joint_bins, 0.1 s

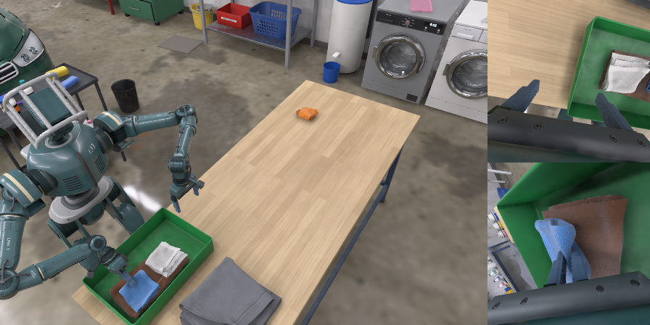R joints 63 47 -95 123 -159 75 -2, 455 -155 65, 64 0 -77, -77 0 -64, 11. L joints 97 47 -95 105 94 -88 57, 454 199 203, 1 -1 -100, -1 -100 0, 101. Torso joints 415. Base. Camera 1252 -417 1350, -45 57 -69, 81 58 -4

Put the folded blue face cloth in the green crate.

128 128 128 128 129 128 128 14 128 128 128 127 129 128 127 234 128 128 128 128
